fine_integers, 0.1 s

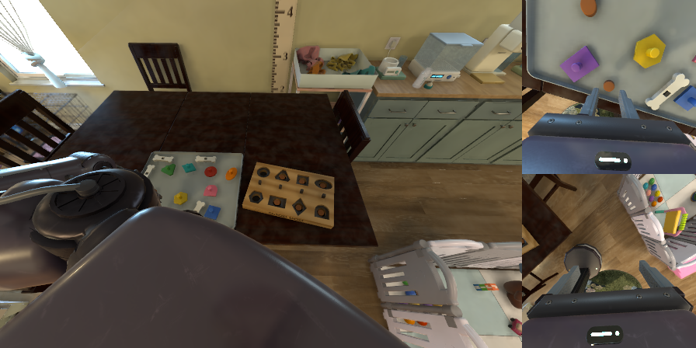R 430 -408 301, 0 0 -100, 0 -100 0, 110. L 92 501 57, 0 0 -100, 74 -67 0, 36. Base. Head 35 55. Camera 112 41 668, 47 33 -82, 57 -82 0
43019,-40801,30110,-31411,0,30,11000,9152,50149,5712,28683,12781,20,3642,0,0,0,6053,9601

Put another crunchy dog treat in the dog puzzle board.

43038,-40802,30101,-31407,1,14,11000,9242,50155,4382,28683,12782,20,3642,3,-11,-3,6035,9601
